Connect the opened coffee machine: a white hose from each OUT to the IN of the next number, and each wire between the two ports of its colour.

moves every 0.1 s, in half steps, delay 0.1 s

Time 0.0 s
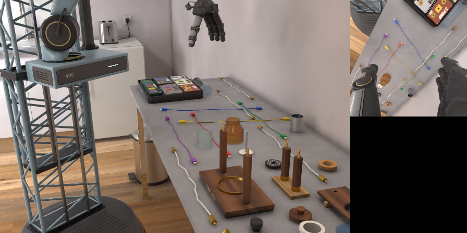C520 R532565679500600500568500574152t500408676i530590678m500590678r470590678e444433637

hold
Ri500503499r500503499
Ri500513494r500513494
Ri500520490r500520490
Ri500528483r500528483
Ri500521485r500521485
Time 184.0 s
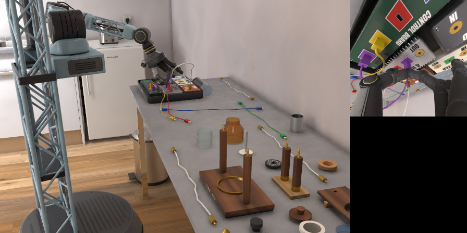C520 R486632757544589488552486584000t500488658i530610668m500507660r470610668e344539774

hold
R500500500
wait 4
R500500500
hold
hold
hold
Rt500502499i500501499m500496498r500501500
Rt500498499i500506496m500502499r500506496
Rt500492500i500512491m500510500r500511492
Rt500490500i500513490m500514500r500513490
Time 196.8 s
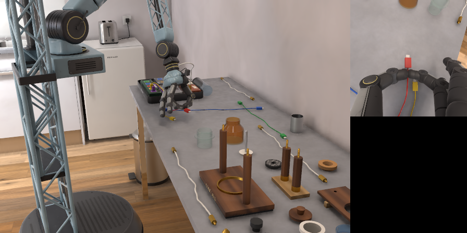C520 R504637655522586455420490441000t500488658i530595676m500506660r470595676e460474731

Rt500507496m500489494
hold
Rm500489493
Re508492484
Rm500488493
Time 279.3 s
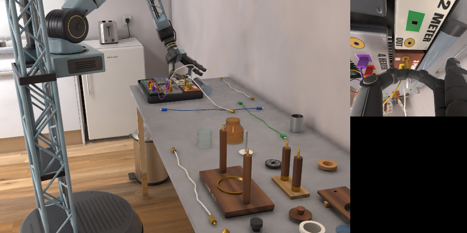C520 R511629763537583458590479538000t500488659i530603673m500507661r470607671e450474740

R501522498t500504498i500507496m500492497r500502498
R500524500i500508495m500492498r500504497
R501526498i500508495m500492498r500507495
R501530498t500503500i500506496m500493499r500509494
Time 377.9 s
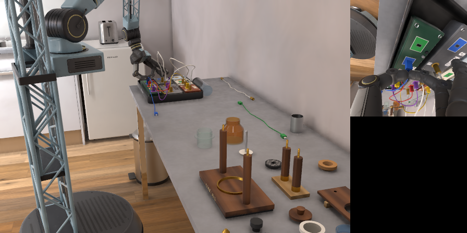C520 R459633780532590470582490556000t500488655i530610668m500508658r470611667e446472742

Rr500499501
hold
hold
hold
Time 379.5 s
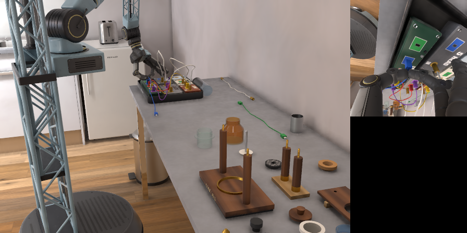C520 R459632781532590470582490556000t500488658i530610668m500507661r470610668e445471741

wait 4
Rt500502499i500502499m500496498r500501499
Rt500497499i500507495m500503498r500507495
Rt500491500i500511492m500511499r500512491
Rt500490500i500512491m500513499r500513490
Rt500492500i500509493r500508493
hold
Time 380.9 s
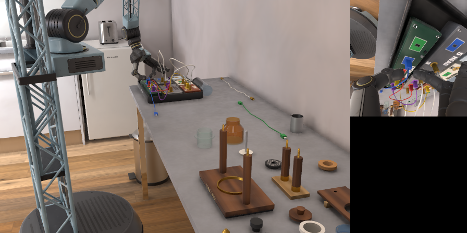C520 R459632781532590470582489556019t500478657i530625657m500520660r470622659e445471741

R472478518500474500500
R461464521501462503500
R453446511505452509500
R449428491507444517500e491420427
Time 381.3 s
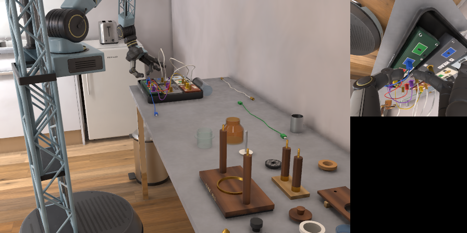C520 R454628784536590476571490570020t500477658i530625657m500520660r470625656e441467741

R452418470508440521500e502410399
R456418461506438525500
R468432451504440524500e505424387
R487454439502444523500e495434400
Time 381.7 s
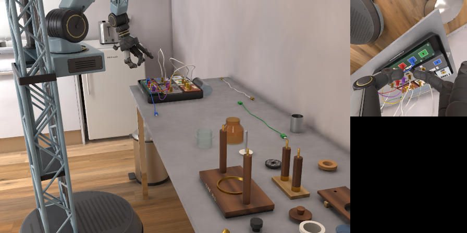C520 R444612781530595495537493593020t500477658i530625657m500520660r470625656e440450723

R505472425501450521500e489446411
R513484426499454520500e493458421
R518490429499460517500e501470432
R519492432498464514500e512480437
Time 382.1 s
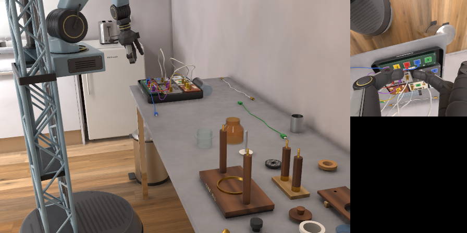C520 R442605767517598505501495600020t500477658i530625657m500521660r470625656e437438704

R518492433498464514500e519486436
R518492435498464514500e526490437
R517494437496466513500e529494439
R517494437494466513500e530498441
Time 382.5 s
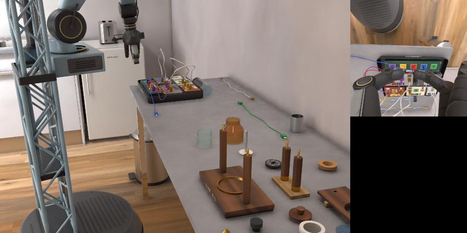C520 R445603754505600507475495597020t500477658i530625657m500521660r470625656e440434691

R518494435493464514500e525500443
R518494431493460514500e521498448
R517494428491460514500e516498452
R519496427489458513500e522502455
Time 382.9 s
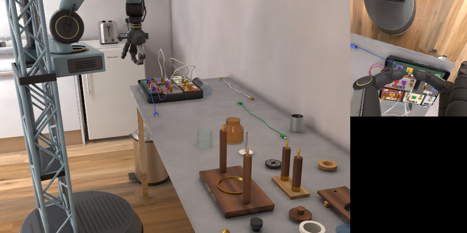C520 R449602740495600503451495587020t500477658i530625657m500521660r470625656e444434679

R529516416487450514500e548520459
R540542402486440515500e577540464
R551568398483438516500
R553582403482440514500
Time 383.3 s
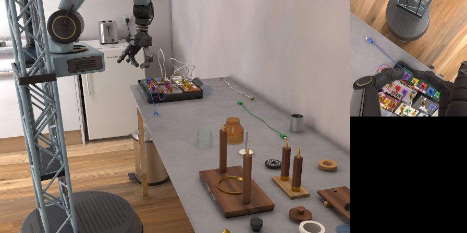C520 R454605722486599492424495565020t500477658i530625657m500521660r470625656e454437670

R552590410480442508500
R552592410480442504500
R549584417483446503500
R543574428484452501500
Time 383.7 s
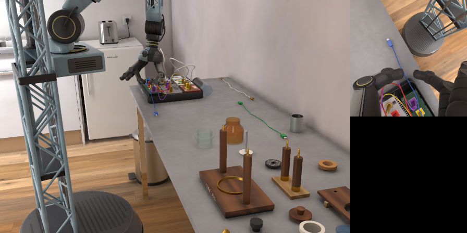C520 R464623702485595474405493529020t500477658i530625657m500521660r470625656e473452671

R532554447487464500500
R521536466490474497500
R514520480495484497500
R508512488496492498500
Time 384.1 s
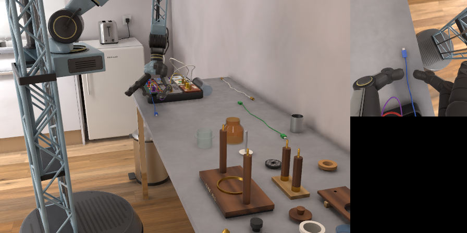C520 R471634690491592463400492504020t500477658i530625657m500521660r470625656e481462676

R504506495
R501502498
hold
hold
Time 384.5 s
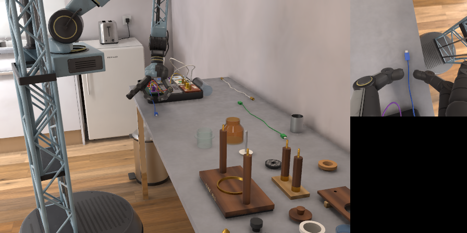C520 R472636689493592461400492500020t500477658i530625657m500521660r470625656e482463678

R500512491494490499500e510516516
R498524481487482500500
R497528479484478501500
R498524481484480501500
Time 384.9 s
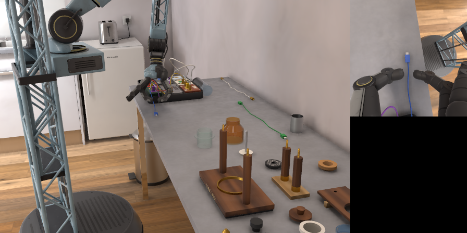C520 R472638687495590457400492494020t500477658i530625657m500521660r470625656e484466681

R498518486489486499500
R500512491494492499500
R499504497
R498500499498498499500
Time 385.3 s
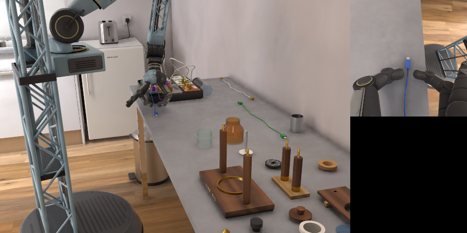C520 R472642684500586450402491484020t500477658i530625657m500521660r470625656e486472688

R500500500
hold
hold
R500504500
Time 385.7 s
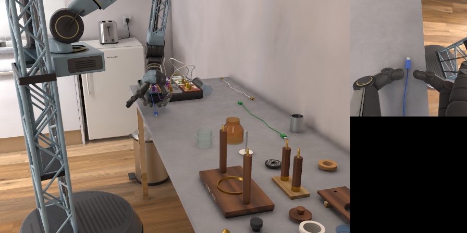C520 R472642684501586449402491484020t500477658i530625657m500521660r470625656e486472689

R498510499
R498512499
R500510500
R500510500501500503500
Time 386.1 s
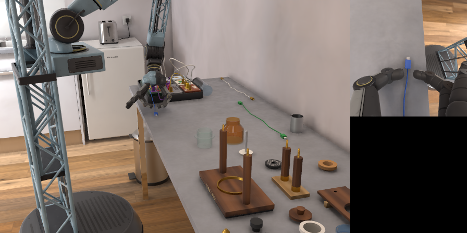C520 R472644683501586449402491484020t500477658i530625657m500521660r470625656e486473690

R500510500
R500510500
R500510500
R497510501
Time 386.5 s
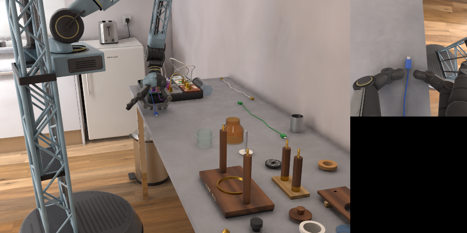C520 R472646683499586449402490484020t500477658i530625657m500521660r470625656e488475690

R500508500
R500508500
R500508500
R500508500
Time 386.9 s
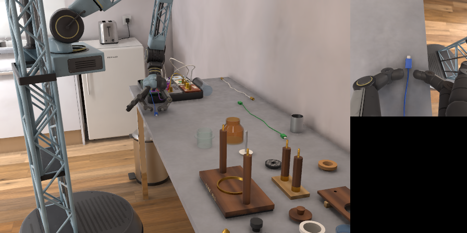C520 R472648683499586449402490484020t500477658i530625657m500521660r470625656e489477691

R500506500
R500506500
R500506500
R500506500
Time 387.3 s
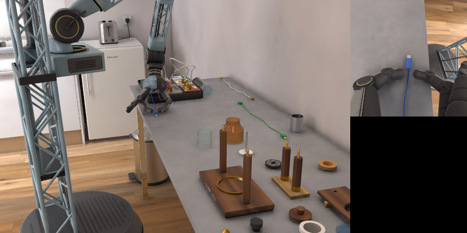C520 R472649683500586449402490484020t500477658i530625657m500521660r470625656e489479692

R500500500
Rt500499501
hold
hold
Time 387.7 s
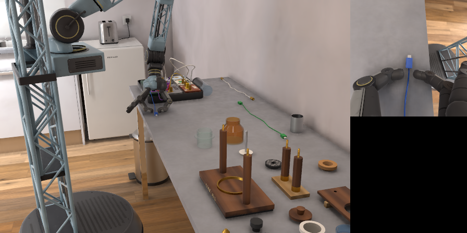C520 R472649684500586449402490484020t500477657i530625657m500521660r470625656e489479692

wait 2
Rt500502500m500498500
Rt500505500m500495500
hold
Rm500495500
Rt500503500m500495500
Rt500503500m500495500
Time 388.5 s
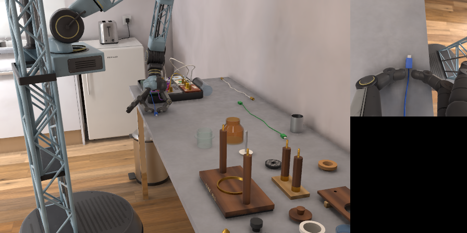C520 R472650684500586449402490484010t500482657i530625657m500515660r470625656e489479692

Rt500503500m500495500
Rt500504500m500495500
Rt500504500m500495500
Rt500504500
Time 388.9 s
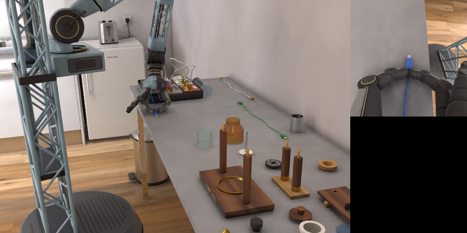C520 R472650684500586449402490484001t500485658i530625657m500509660r470625656e489479692

Rt500504500m500495500
Rt500504500m500495500
Rt500505500
hold
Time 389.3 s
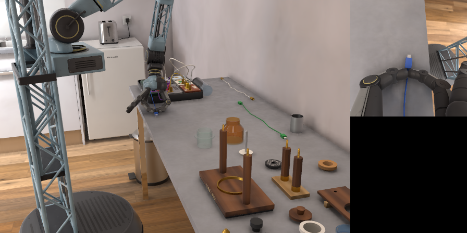C520 R472649684500586449402490484000t500488659i530625657m500506661r470625656e489479692

Rt500502498m500496497r500499501
Rt500504496i500497502m500491494r500495504
R498498499t500507495i500493506m500487492r500493506
R498492499t500508495i500490508m500486491r500493506
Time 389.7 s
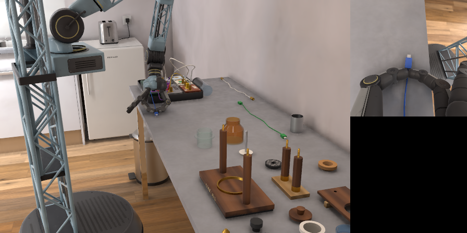C520 R472649684500586449402490484000t500488659i530622659m500506661r470622659e489479692

R500484500i500492506m500487492r500492506
R500476500t500506497i500494504m500490495r500492506
R500466500t500504498i500498501m500492496r500492506
R498458499r500492505
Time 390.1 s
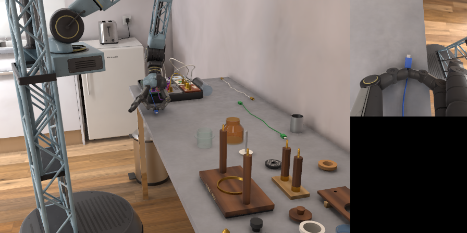C520 R472646683500586449402490484000t500488659i530607671m500506662r470613666e488476690

R500458500t500505497r500492505
R500464500r500492504
R500476500r500493504
R500488500r500494503
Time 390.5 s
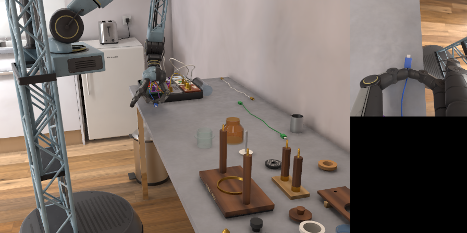C520 R472638683500586450402490483000t500488659i530604673m500506662r470603672e483468687

Rr500495502
hold
hold
hold
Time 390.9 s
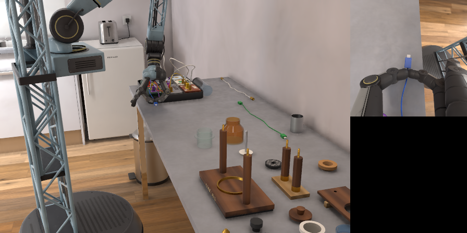C520 R472637684500586449402490484000t500488659i530604673m500506662r470597675e482467687

hold
R499488506500506500500
R498472514501514498500
R496454522503522499500
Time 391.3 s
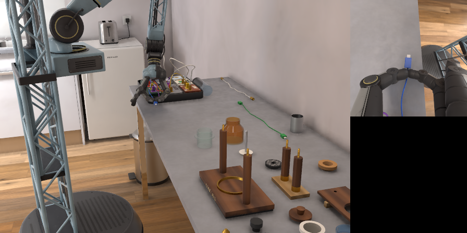C520 R472635684498586449401490486000t500488659i530604673m500506662r470597675e482466686

R494440531504530500500
R494424539505538498500m500491495e462446449
R494410546506544496500t500506496i500505497m500490494r500499501e453438446
R491398551506550496500m500489493r500498501
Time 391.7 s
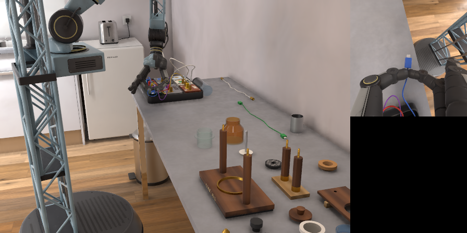C520 R470622691489588454401492509000t500488659i530604673m500506662r470597675e476457679

R489390555505554498500t500507496m500488493
R490388557505558498500t500508495m500487492r500498501
R489390559504558495500m500486491
R487398565505562494500
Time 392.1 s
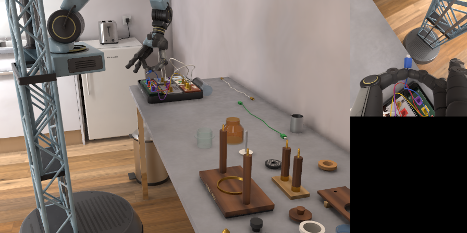C520 R468600703476590464411494545000t500488659i530608670m500506662r470595676e462443670

R484412570505568494500
R485432573508572493500i500499500
R485450573507574490500
R484460575505574489500
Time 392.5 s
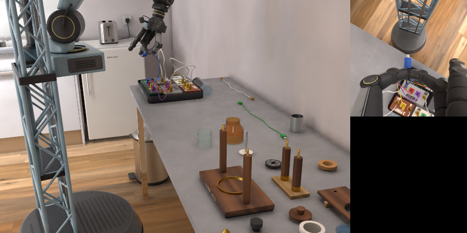C520 R465583717469593481441497581000t500488659i530607671m500506662r470595676e447432666

R482462575503572488500i500496502
R481462577502572487500i500494504
R481462577502574487500i500493504
R481462577500572487500
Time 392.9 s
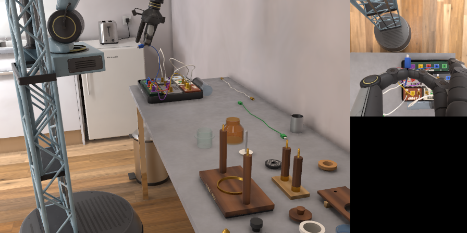C520 R461576733473596497488499599000t500488659i530603673m500506662r470595676e435427668

R482464575497570488500i500499500
R479474581497564488500i500499500
R480484584497558488500i500498501
R482496584497550488500i500497501
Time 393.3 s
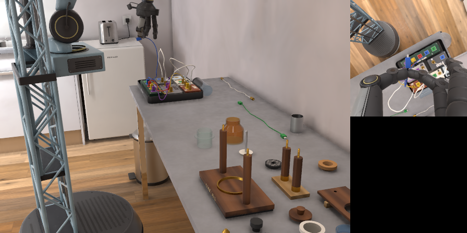C520 R457570750483598506536500593000t500488659i530599674m500506662r470595676e424424672

R483504583495540487500i500497501
R483512583494534488500
R483514583494532488500i500498501
R484516581494532488500e516520559
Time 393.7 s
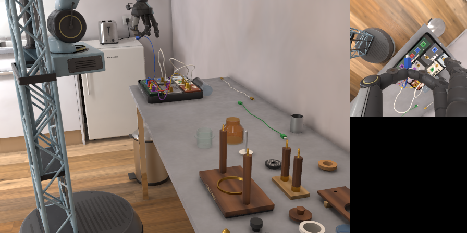C520 R454571767493600505561500579000t500488659i530596676m500506662r470595676e423425682

R483514583494532488500e519524562
R484516585492534489500e526532566
R483518592492536489500e534540576
R484526594490536489500e539550585
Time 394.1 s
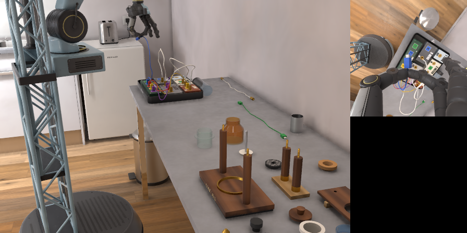C520 R451574784501600500578499563000t500488659i530595676m500506662r470595676e427430695

R490538591486532487500e528558600
R499556577483526485500e515566612
R509580560481518484500
R520598543477510483500
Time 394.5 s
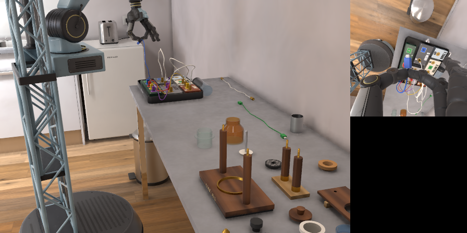C520 R450583801509599488589497545000t500488659i530595676m500506662r470595676e434442715

R528608529476504482500
R534608523474502481500
R542602509473502478500
R553594501470502475500e488606594
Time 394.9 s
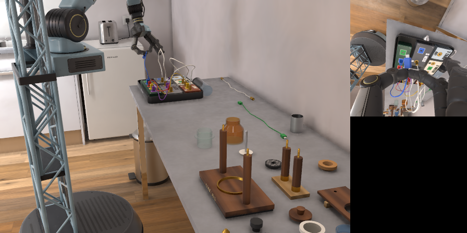C520 R456604807520593470591494542000t500488659i530595676m500506662r470595676e434461739

R557580492469502472500e475600585
R558564486469502472500e468592576
R550544484474502475500
R540530486481502480500
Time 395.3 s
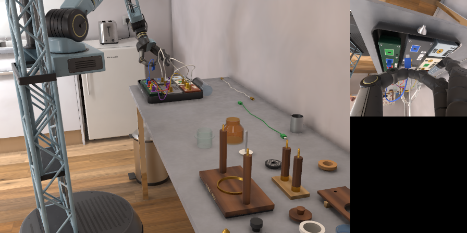C520 R468620805535579450590487542000t500488659i530595676m500506661r470595676e431482757

R529520490486502487500
R519512493493500492500m500487492
R509506495495500496500t500506496i500499500m500491494r500499501
Rt500505497i500500499m500492495r500501500
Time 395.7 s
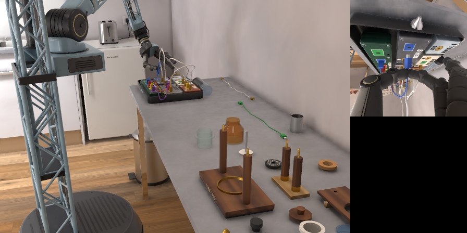C520 R473623804541572443589483542000t500488659i530595676m500506662r470595676e428491763

R501500498i500502499
Rr500502499
Ri500503499
hold
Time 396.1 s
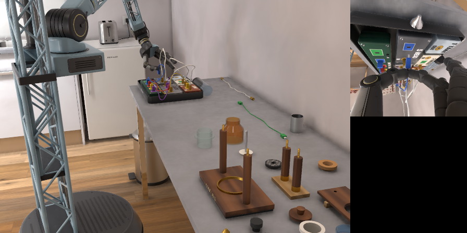C520 R473624803541571443589483542000t500488659i530596675m500506662r470596676e428492763

Rr500501499
hold
hold
hold
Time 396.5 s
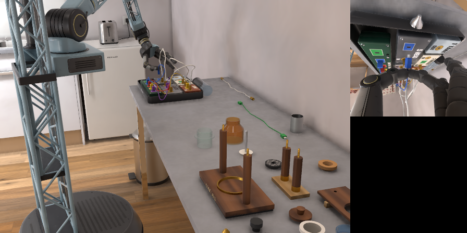C520 R473624803541571443589483542000t500488659i530597675m500506662r470597675e428492763

hold
R500510504
R500520509499500502500
R501526507
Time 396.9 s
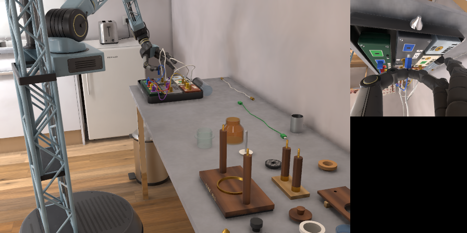C520 R473625804541571443589483542000t500488659i530597675m500506662r470597675e428493764

R505522504499500502500
R504514500499500502500
R504510495
R503506493
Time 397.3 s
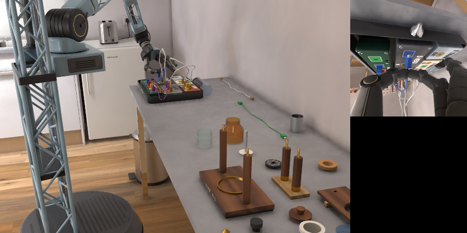C520 R474629805540571442589484542000t500488659i530597675m500506662r470597675e429497765

R504504491
R504504495
R503504499
R500504500
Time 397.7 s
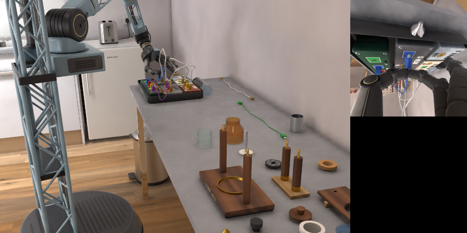C520 R475630804540571442589484542000t500488659i530597675m500506662r470597675e429497765

hold
R500500500505500503500
R501498503512498508500
R502498501520496514500
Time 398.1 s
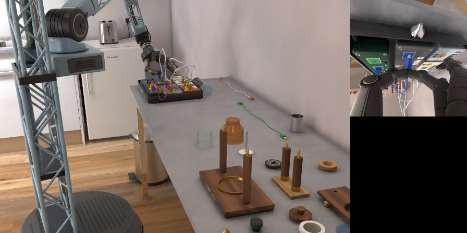C520 R475630804539573444589484542000t500488659i530597675m500506662r470597675e430497765

R504498502525496517500i500499500m500490494r500499501
R501498503529496518500t500506496i500498501m500489493r500498501
R503498504530496521500t500507496m500488493e548446445
R503500504530496521500t500508495m500487492
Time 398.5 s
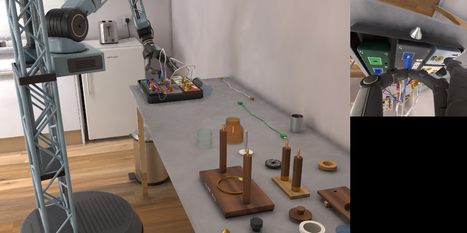C520 R475630805532585459590487542000t500488659i530596676m500506661r470596675e435487758

R504500502530496521500m500486491
R502502501528498520500i500499500
R501502503529498518500
R504504502525498517500r500499501
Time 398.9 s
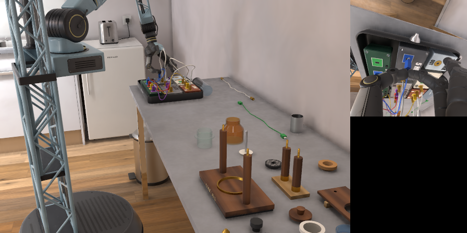C520 R475630805520595478590491543000t500488658i530595676m500506661r470595676e445478747

R504502502524498516500
R504506502522498515500
R504504502522500515500
R502506501520500514500
